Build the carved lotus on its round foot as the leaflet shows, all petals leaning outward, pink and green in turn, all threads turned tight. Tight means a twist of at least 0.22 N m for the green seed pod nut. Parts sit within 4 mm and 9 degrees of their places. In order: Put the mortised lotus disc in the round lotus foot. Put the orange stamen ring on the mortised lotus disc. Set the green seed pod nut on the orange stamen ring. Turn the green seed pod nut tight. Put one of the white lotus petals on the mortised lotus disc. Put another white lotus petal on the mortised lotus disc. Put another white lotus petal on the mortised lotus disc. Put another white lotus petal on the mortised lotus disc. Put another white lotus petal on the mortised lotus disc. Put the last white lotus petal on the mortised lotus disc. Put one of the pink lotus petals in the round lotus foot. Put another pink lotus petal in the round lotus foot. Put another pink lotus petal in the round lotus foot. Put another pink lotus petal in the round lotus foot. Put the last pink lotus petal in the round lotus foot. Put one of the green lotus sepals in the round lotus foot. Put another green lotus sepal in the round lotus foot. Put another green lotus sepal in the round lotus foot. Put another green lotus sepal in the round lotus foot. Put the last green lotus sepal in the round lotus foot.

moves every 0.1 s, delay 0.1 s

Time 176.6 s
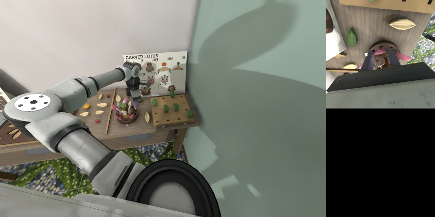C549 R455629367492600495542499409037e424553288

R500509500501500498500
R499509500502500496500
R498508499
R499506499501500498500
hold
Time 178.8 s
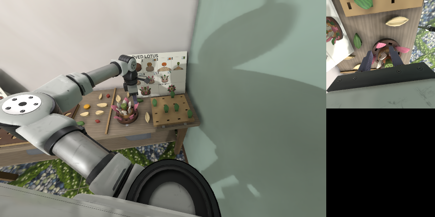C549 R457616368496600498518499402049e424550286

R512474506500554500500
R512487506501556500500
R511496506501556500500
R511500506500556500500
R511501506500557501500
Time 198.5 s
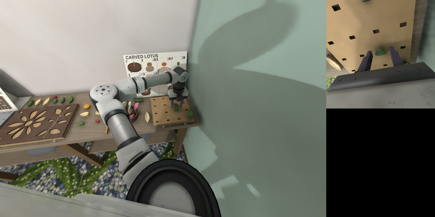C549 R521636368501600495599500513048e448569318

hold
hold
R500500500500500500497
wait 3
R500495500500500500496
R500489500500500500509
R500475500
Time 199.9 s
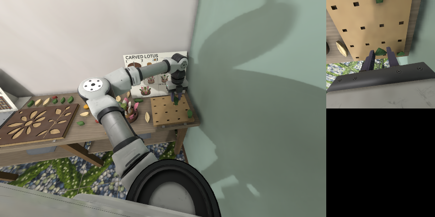C549 R515614365503600494593499536033e441556311

R454492479497446498500
R453497480498445497500
R453500480498444497500e469487449
R453500480498444497500e473487447
R453500481499444497500e477487445
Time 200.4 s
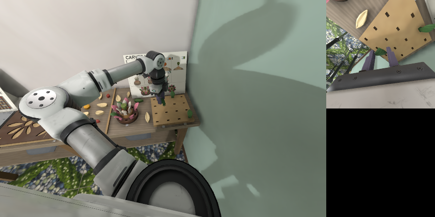C549 R491611355511599498522500598033e424550286

R452500481500445497500
R452500481500445498500e483496445
R452500481501445498500e486503447
R451500482501444498500e491497447
R450502482502444498500e494499450
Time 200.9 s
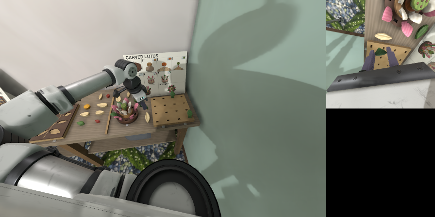C549 R469611347512599510437500578033e416548263

R451509482502446499500e495506456
R454519483502449500500e497506463
R464531488501461500500e499504478
R476536494501474500500e498507491
R488530498501487500500
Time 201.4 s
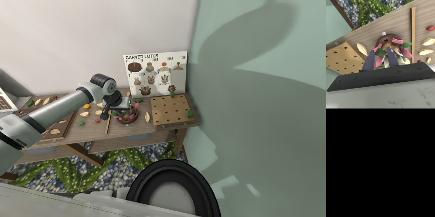C549 R445618338500598520400500498033e414550242

R496518499
R500508500
hold
hold
hold
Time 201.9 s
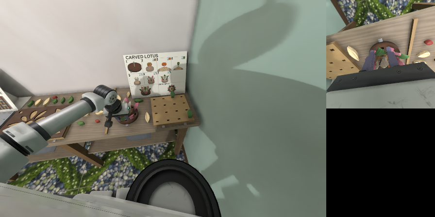C549 R442627338498598521401500487033e413553242

R499504503
R499508505500500501500
R499511505
R500509502
R500508502495500499500
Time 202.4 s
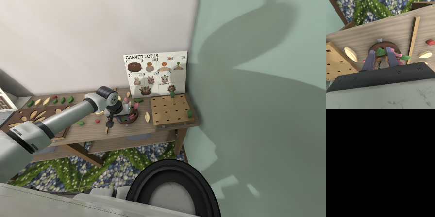C549 R442631340497598521401499487033e413554244

R499507503490500499500
R499506504489500499500
R500505502492500499500
R500503501
hold
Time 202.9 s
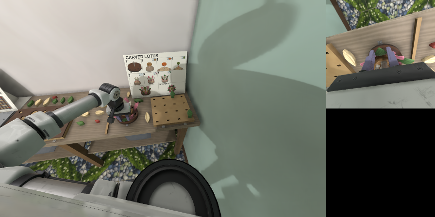C549 R442634341499600507401500487034e413555254

hold
hold
R500499500500500500510
R500499500500500500505
hold
hold
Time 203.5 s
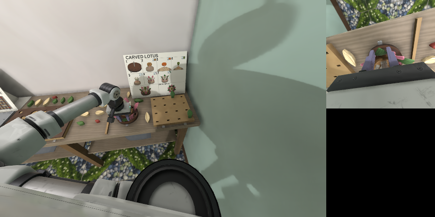C549 R442634341499600507401500487034e413554254

hold
hold
R500498500
R500493499
R500481499
R500466498
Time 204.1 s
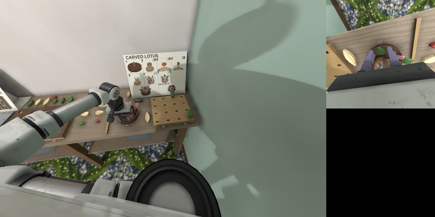C549 R442632341499600507401499487038e413554253

R502455499500502500510
R507450501500507500500e503490497
R518457511499520500500e499504511
R530470523499536500500e500509532
R541484534499549500500
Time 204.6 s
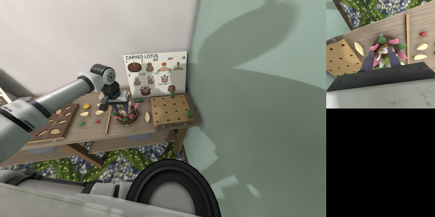C549 R445611342499600508400499500039e415549253

R547494539500555500500
R549499540500557500500
R549500540500558500500
R549500540500559500500e524508559
R548500540500559500500e529505556
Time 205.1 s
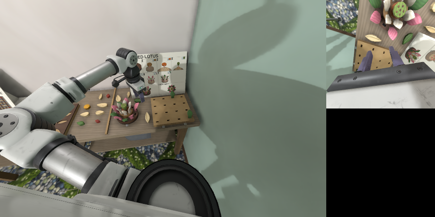C549 R469607361505600504443500582048e420555281

R548500540501558501500e534506555
R548500540501558500500e538509553
R547503540501558500500
R547507540501559500500
R547518540501558501500
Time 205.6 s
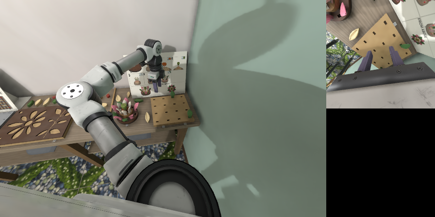C549 R494607381506600497543500590048e439558309

R546533540501557501500
R539544535502549500500
R528549526502536500500
R515541515501522500500
R506527507501510500500
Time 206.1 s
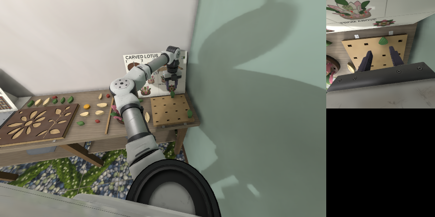C549 R515624399502600494598500522048e464569327

R500514502
R499505500
hold
hold
hold
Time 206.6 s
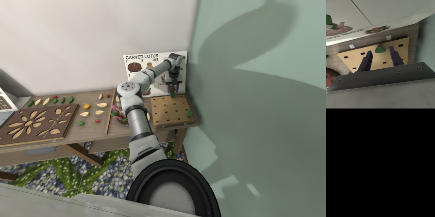C549 R517632400501600494599500513048e466573329

R499507500
R499513499500500500483
R499511499
hold
R500500500
hold
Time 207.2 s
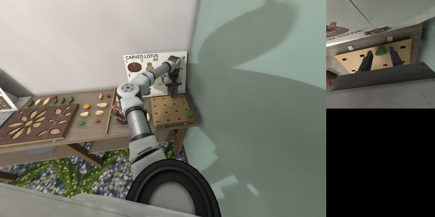C549 R517635400501600494599500513034e466575328

R500501500500500500497
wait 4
R500495500500500500496
R500488500500500500509
R500481500500499500500
R499479499500497500500
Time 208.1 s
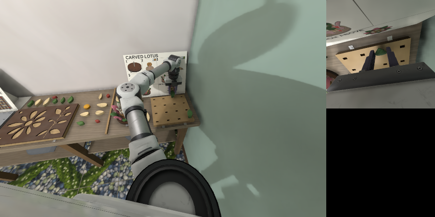C549 R517632400501600494599500513033e465573328

R495484495500488500500
R490493491499476500500
R484499486498461499500
R481501482498451498500
R478501480498445498500
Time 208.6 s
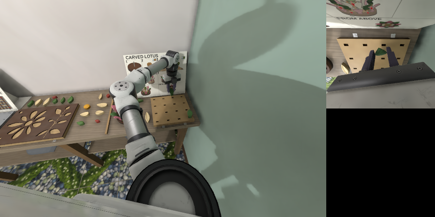C549 R512627396504600494585500553033e456570324

R478500479498444498500
R477500480498444498500
R477500481499444497500
R477500481500443497500
R477500481500443498500
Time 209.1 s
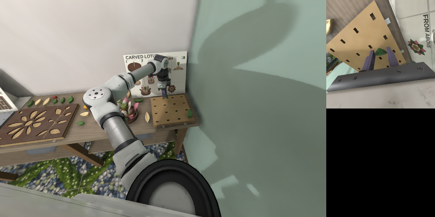C549 R500627386511599501501499600033e439569311

R476500481500444498500
R476500481500444498500e476495471
R475500481501444498500
R475500481502444498500
R475500480502444499500
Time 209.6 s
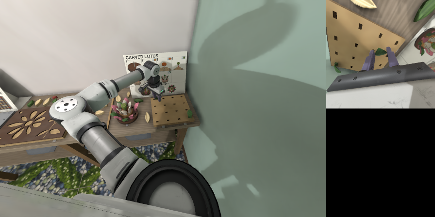C549 R489627377508599512421499562033e429566299

R475500480501444500500
R474500480501443500500
R474500479501443500500
R474500478501443501500
R474500478501444502500e497490489
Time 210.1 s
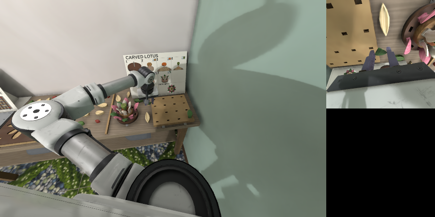C549 R475627367493598516406499465033e423558287

R475500479501445502500
R477500480501448502500
R482500484500460502500
R488500489500473501500
R492500495500486500500
